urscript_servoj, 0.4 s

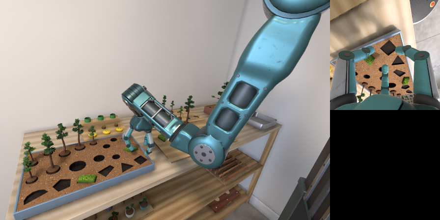R joints 0 7 105 -39 -101 -113, 427 -65 88, 0 1 -100, -20 98 2, 57, tips 0 -37 152, 32 18 152, -32 18 152. Torso joints 811. Base. Camera 94 365 477, 46 -81 -37, -84 -53 10
servoj([-0.0017, 0.1274, 1.8389, -0.6804, -1.7544, -1.9733])
rq_move(156)
set_thumb([0.000, -0.037, 0.152])
set_index([0.032, 0.018, 0.152])
set_middle([-0.032, 0.018, 0.152])
set_torso([0.811])
set_base([0.000, 0.000, 0.0000])

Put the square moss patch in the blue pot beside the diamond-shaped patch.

servoj([0.3249, 0.0506, 1.9049, -0.5831, -1.5641, -2.2116])
set_thumb([0.000, -0.037, 0.153])
set_middle([-0.032, 0.019, 0.152])
set_base([0.000, 0.000, 0.0001])
